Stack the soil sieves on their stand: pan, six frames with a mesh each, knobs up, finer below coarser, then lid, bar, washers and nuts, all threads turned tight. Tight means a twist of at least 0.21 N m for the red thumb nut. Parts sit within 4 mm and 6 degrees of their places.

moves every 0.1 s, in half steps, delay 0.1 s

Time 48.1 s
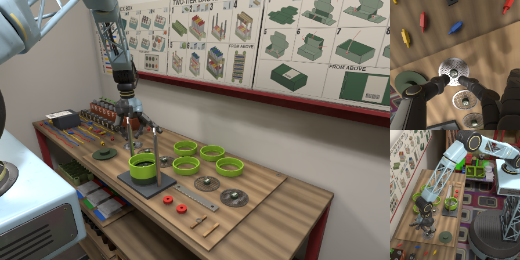C522 R427610502500600500592500539017t500476675i530621660m500517677r470622660e433461419

R501524498t500503501m500498501
R500518500m500496500
R500510500t500505500m500495500
Rt500505500m500495500
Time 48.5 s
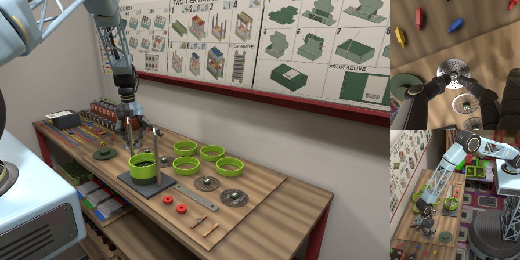C522 R427614502500600500592500539013t500479676i530621660m500515678r470623659e433463421

Rt500505500m500495500
Rt500505500m500500499
Rt500505500m500501500
Rt500506500
Rt500506500
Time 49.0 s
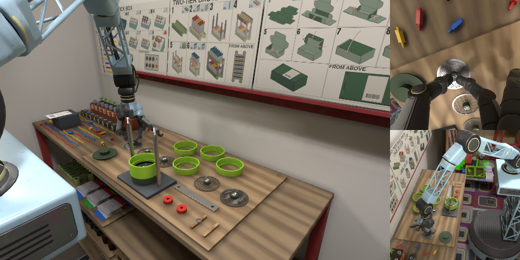C522 R427614502500600500592500539005t500484676i530621660m500512678r470623659e433463421

Rt500506500
Rt500505498i500503497m500491497r500501499
Rt500509495i500499501m500483493r500497502
Rt500513493i500495504m500476489r500493506
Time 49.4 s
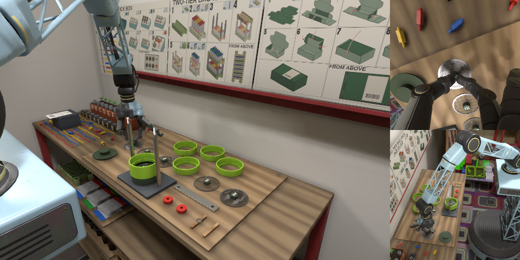C522 R427614502500600500592500539000t500489676i530621660m500513678r470623659e433463421

R501502498i500493506r500491507
R501490498i500492506r500493505
R506476495i500493505r500494504e512476486
R522462479500498500500i500495503r500494504
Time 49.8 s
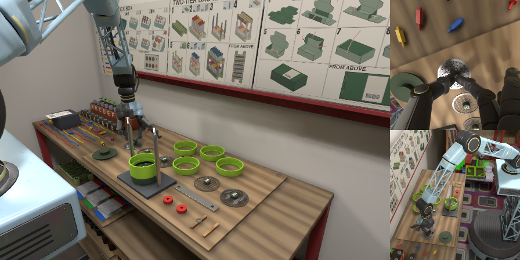C522 R427613502500600500592500539000t500489676i530614666m500512678r470613667e433462420

R540456460i500499501r500493504
R552454443500498500500
R559456434500496500500i500503498r500495503
R565460428r500494503
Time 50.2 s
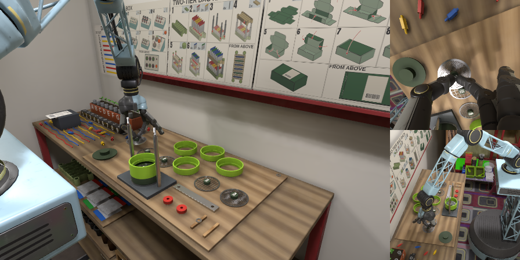C522 R434604494500600500591500540000t500489676i530606672m500512678r470605672e439452414

R564462425499496502500
R562464426
R561466423497498500500r500496501
R559470419497498500500
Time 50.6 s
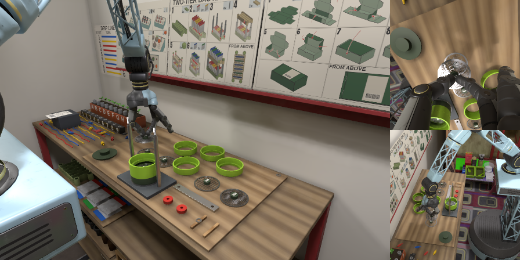C522 R448595478500600501590500543000t500489676i530605672m500512678r470599674e447439402

R557474415498498499500r500496501e534452438
R550476411498498499500e529454437
R538480407e518454439
R516490404499502502500e505458445
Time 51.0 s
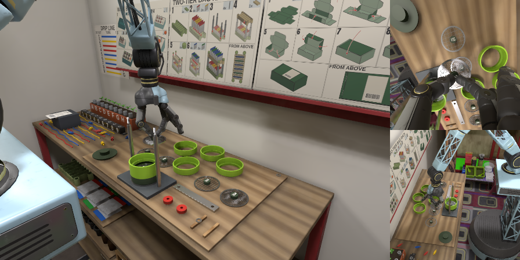C522 R460588460500600501590499544000t500489676i530605672m500512678r470595676e454429389

R497500403499504502500e493462451
R477506411498506499500e482468463
R463510423498506499500e475474473
R464512443497506500500
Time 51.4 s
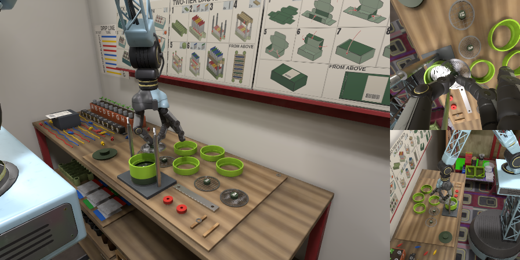C522 R460587439500600501591500542000t500489676i530605672m500512678r470594676e453420379

R473510462
R487506481
hold
hold
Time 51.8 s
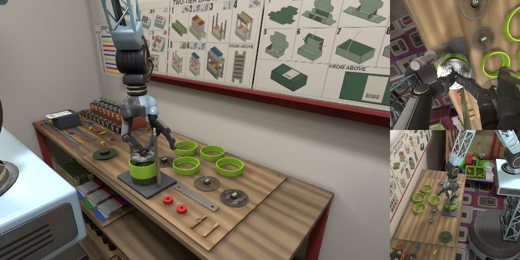C522 R455589430500600500592500540000t500489676i530605672m500512678r470594676e449418377

hold
R500508500
R500512500
R502516501
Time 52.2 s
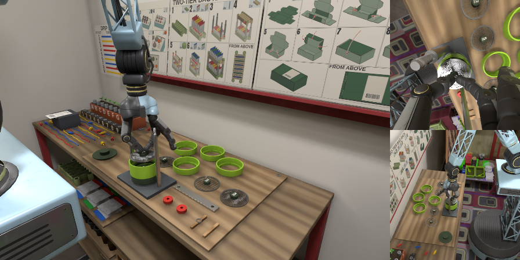C522 R455589430500600500592500540000t500489676i530605672m500512678r470594676e449419377

R501518498
R501526498
R500530500
R502524501
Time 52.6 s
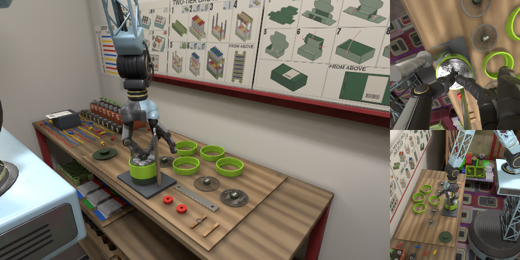C522 R455593430500600500592500540000t500489676i530605672m500512678r470594676e450421380

R502516501
R501512498
R500508500
R500504500
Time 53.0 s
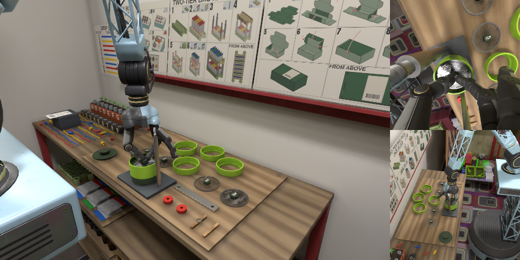C522 R455597430500600500592500540000t500489676i530605672m500512678r470594676e451423383

hold
hold
R500504500t500512494i500505497m500480490r500503499
Rt500502497i500505496m500491495r500512494
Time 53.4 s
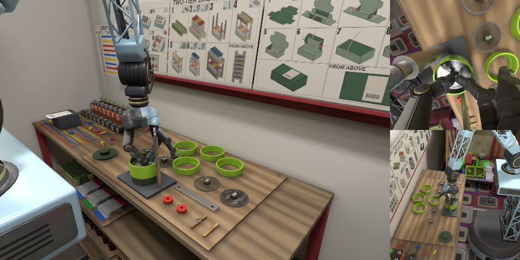C522 R455598430500600500592500540000t500488676i530605672m500512678r470594676e450424384

Rt500492500i500511492m500505499r500522488
Rt500488500i500516487m500510500r500521487
R500494500t500487501i500514488m500512501r500516489
R500484500m500508501r500511491
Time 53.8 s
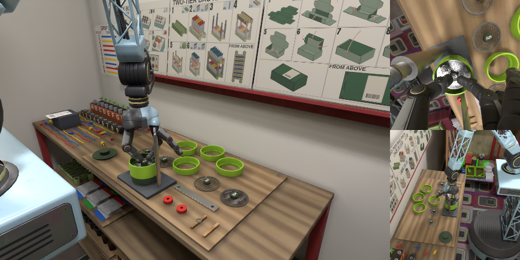C522 R455598430500600500592500540012t500481675i530619662m500517677r470616664e451424384

R500478500t500496500m500503500
R500478497t500499500i500502499
R500488500t500501500
R500496500
